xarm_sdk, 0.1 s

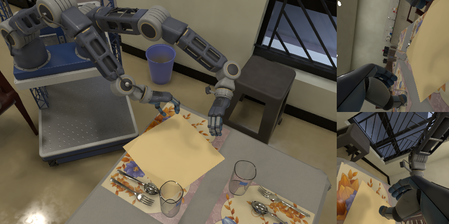R 674 371 83, 30 31 -90, -2 95 31, 33, tips 13 17 104, 18 63 105, 3 62 105, -10 63 102. L 815 505 96, 57 -1 -82, -54 75 -39, 34, tips 12 -16 104, 18 -63 105, 3 -62 105, -10 -63 102. Camera 1345 150 937, -60 19 -77, 28 96 2
right.set_servo_cartesian([674.1, 371.4, 83.4, 160.8, 17.0, 175.5])
right.set_gripper_position(347)
right.move_thumb(12.6, 16.8, 104.1)
right.move_index(17.6, 62.5, 104.9)
right.move_middle(3.4, 62.1, 104.9)
right.move_ring(-10.5, 62.6, 102.4)
left.set_servo_cartesian([815.2, 505.0, 96.2, -154.7, 25.0, -133.1])
left.set_gripper_position(358)
left.move_thumb(12.4, -15.9, 104.1)
left.move_index(17.6, -62.6, 105.3)
left.move_middle(3.5, -62.3, 104.9)
left.move_ring(-10.5, -62.9, 102.3)

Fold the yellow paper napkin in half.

right.set_servo_cartesian([674.9, 401.3, 62.5, 168.5, 26.3, 188.9])
right.set_gripper_position(351)
right.move_thumb(12.7, 16.5, 104.1)
right.move_index(17.6, 62.7, 105.0)
right.move_middle(3.4, 62.3, 104.9)
right.move_ring(-10.5, 62.4, 102.4)
left.set_servo_cartesian([846.0, 501.8, 73.1, -164.6, 34.8, -144.2])
left.set_gripper_position(354)
left.move_thumb(12.6, -15.8, 104.1)
left.move_index(17.6, -61.8, 105.4)
left.move_middle(3.5, -62.9, 105.1)
left.move_ring(-10.5, -63.3, 102.3)
